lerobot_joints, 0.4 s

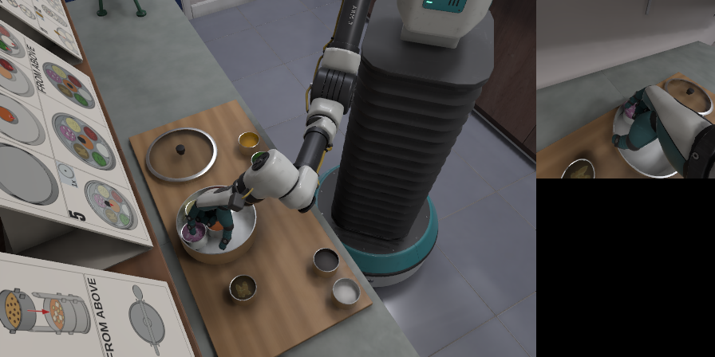R joints 43 2 54 -41 -78 111, 645 -369 106, 46 -8 -88, -17 -99 0, 39, tips 15 10 124, 15 84 126, 6 43 74, -10 41 65, -21 39 59. Torso joints 369. Base. Camera 1003 -101 886, -56 -20 -80, -31 95 -2
{"j1.pos": 42.9, "j2.pos": 1.9, "j3.pos": 54.0, "j4.pos": -40.7, "j5.pos": -77.7, "j6.pos": 110.8, "grip.pos": 41, "thumb_x.pos": 15.2, "thumb_y.pos": 9.6, "thumb_z.pos": 124.4, "index_x.pos": 15.0, "index_y.pos": 84.3, "index_z.pos": 125.5, "middle_x.pos": 6.3, "middle_y.pos": 43.3, "middle_z.pos": 73.7, "ring_x.pos": -9.8, "ring_y.pos": 41.0, "ring_z.pos": 64.6, "little_x.pos": -21.0, "little_y.pos": 38.8, "little_z.pos": 58.7, "t1.pos": 368.7, "forward.pos": 0.0, "left.pos": 0.0, "turn_left.pos": 0.0}

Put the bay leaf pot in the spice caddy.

{"j1.pos": 42.2, "j2.pos": -0.8, "j3.pos": 55.6, "j4.pos": -36.6, "j5.pos": -67.6, "j6.pos": 96.7, "grip.pos": 41, "thumb_x.pos": 15.3, "thumb_y.pos": 10.0, "thumb_z.pos": 124.4, "index_x.pos": 15.1, "index_y.pos": 84.5, "index_z.pos": 125.5, "middle_x.pos": 6.3, "middle_y.pos": 43.6, "middle_z.pos": 73.4, "ring_x.pos": -9.8, "ring_y.pos": 40.0, "ring_z.pos": 65.9, "little_x.pos": -21.1, "little_y.pos": 38.8, "little_z.pos": 59.3, "t1.pos": 368.7, "forward.pos": 0.0, "left.pos": -0.1, "turn_left.pos": 0.0}
